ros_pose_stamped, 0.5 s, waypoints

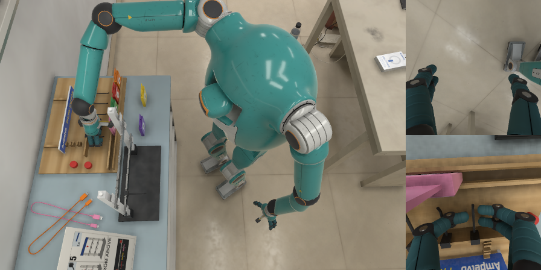R 545 -243 800, 9 4 -100, 50 86 8, 14, tips 0 -16 129, 12 15 130, -12 15 131. L 30 364 351, 0 0 -100, 2 -100 0, 126, tips 0 75 145, 12 -74 147, -12 -74 147. Base. Camera 452 364 1916, -23 -33 -92, -85 53 3
right_pose: {position: {x: 0.5451, y: -0.2435, z: 0.7999}, orientation: {x: 0.262, y: 0.964, z: 0.033, w: 0.036}}
right_gripper: {position: 0.0138}
right_thumb: {thumb_x: 0.0000, thumb_y: -0.0159, thumb_z: 0.1295}
right_index: {index_x: 0.0115, index_y: 0.0146, index_z: 0.1303}
right_middle: {middle_x: -0.0115, middle_y: 0.0153, middle_z: 0.1308}
left_pose: {position: {x: 0.0303, y: 0.3644, z: 0.3515}, orientation: {x: 1.000, y: 0.012, z: 0.002, w: 0.001}}
left_gripper: {position: 0.1261}
left_thumb: {thumb_x: 0.0000, thumb_y: 0.0751, thumb_z: 0.1455}
left_index: {index_x: 0.0115, index_y: -0.0740, index_z: 0.1466}
left_middle: {middle_x: -0.0115, middle_y: -0.0740, middle_z: 0.1466}
base: {forward: 0.0000, left: 0.0000, turn_left: 0.000}

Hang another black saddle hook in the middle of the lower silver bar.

right_pose: {position: {x: 0.5452, y: -0.2434, z: 0.8000}, orientation: {x: 0.262, y: 0.964, z: 0.033, w: 0.035}}
right_gripper: {position: 0.0000}
right_thumb: {thumb_x: 0.0000, thumb_y: -0.0092, thumb_z: 0.1295}
right_index: {index_x: 0.0115, index_y: 0.0057, index_z: 0.1303}
right_middle: {middle_x: -0.0115, middle_y: 0.0063, middle_z: 0.1308}
left_pose: {position: {x: 0.0304, y: 0.3642, z: 0.3514}, orientation: {x: 1.000, y: 0.012, z: 0.002, w: 0.001}}
base: {forward: -0.0001, left: 0.0001, turn_left: 0.000}
